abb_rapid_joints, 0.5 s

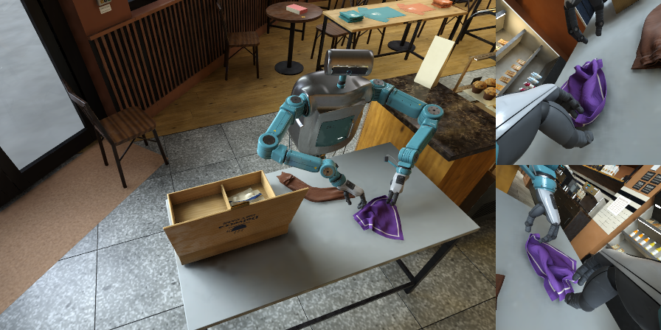R joints 96 53 -92 106 63 -34 26, 599 -149 87, 20 16 -97, 74 62 26, 27, tips 15 26 124, 21 68 125, 4 68 125. L joints 99 32 -101 93 67 -44 31, 592 68 30, 0 0 -100, -75 66 0, 38, tips 15 -20 124, 21 -73 126, 4 -74 125. Torso joints 196. Base. Camera 1232 -857 1162, -68 22 -70, 32 95 -2
T_ROB_R: MoveAbsJ [95.7,52.7,-92.4,106.1,62.6,-33.8,26.1], vmax, fine, tool0;
T_ROB_R: g_MoveTo 26.9;
T_ROB_R: Set_thumb [15.2,25.8,124.4];
T_ROB_R: Set_index [20.8,67.6,125.5];
T_ROB_R: Set_middle [4.4,67.8,125.4];
T_ROB_L: MoveAbsJ [99.2,31.7,-100.7,93.4,67.2,-43.7,30.6], vmax, fine, tool0;
T_ROB_L: g_MoveTo 38.2;
T_ROB_L: Set_thumb [15.3,-20.3,124.4];
T_ROB_L: Set_index [21.4,-73.0,125.8];
T_ROB_L: Set_middle [4.2,-74.1,125.2];
Set_torso [196.3];
Set_base [0.0,0.0,0.0];

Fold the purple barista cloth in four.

T_ROB_R: g_MoveTo 26.8;
T_ROB_R: Set_thumb [15.2,25.7,124.5];
T_ROB_R: Set_index [21.1,68.0,125.6];
T_ROB_R: Set_middle [4.4,67.7,125.5];
T_ROB_L: g_MoveTo 20.5;
T_ROB_L: Set_thumb [15.4,-27.7,124.5];
T_ROB_L: Set_index [21.4,-59.6,125.9];
T_ROB_L: Set_middle [4.3,-64.6,125.2];
Set_base [0.1,-0.2,0.0];
